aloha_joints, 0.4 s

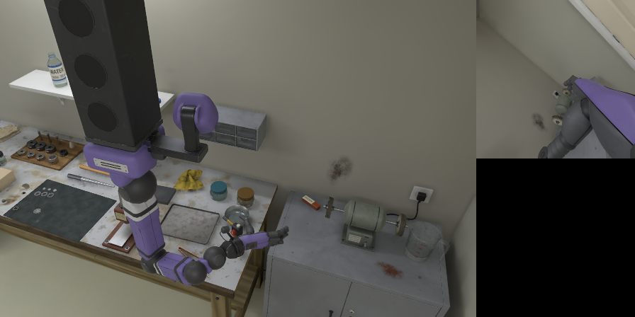R joints 20 -6 133 -76 -10 126, 366 191 359, 1 100 0, 100 -1 0, 93, tips 15 -37 105, 21 130 99, 4 132 103, -12 132 99, -32 124 76. Torso joints 604. Base. Camera 560 -704 1347, -25 75 -61, 95 32 0
[0.358, -0.098, 2.314, -1.329, -0.178, 2.193, 1.00, 0.015, -0.037, 0.105, 0.021, 0.130, 0.099, 0.004, 0.132, 0.103, -0.012, 0.132, 0.099, -0.032, 0.124, 0.076, 0.604, 0.000, 0.000, 0.000]

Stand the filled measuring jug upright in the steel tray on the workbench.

[0.358, -0.097, 2.313, -1.330, -0.178, 2.194, 1.00, 0.015, -0.037, 0.105, 0.021, 0.131, 0.099, 0.004, 0.133, 0.103, -0.012, 0.132, 0.100, -0.032, 0.124, 0.076, 0.604, 0.120, -0.003, 0.002]
